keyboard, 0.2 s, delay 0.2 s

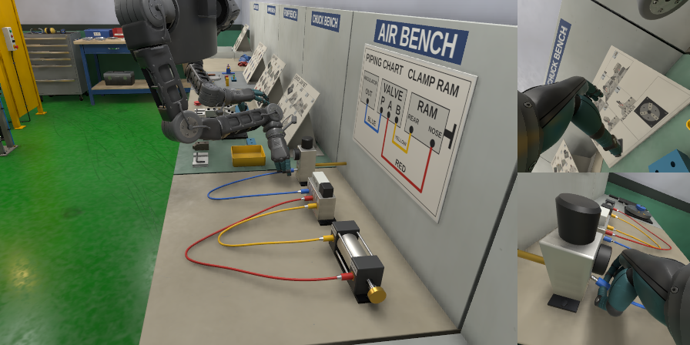R 113 567 1153, 28 96 0, 0 0 -100, 2, tips 20 34 106, 18 57 108, 6 45 63, -11 44 56. L -9 423 1473, 47 71 52, -82 57 -4, 96, tips 15 12 123, 21 -106 124, 4 -106 125, -13 -107 122. Base. Camera 1445, 0 44 90, 100 -1 0

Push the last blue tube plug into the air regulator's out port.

R> d5 e3 x1
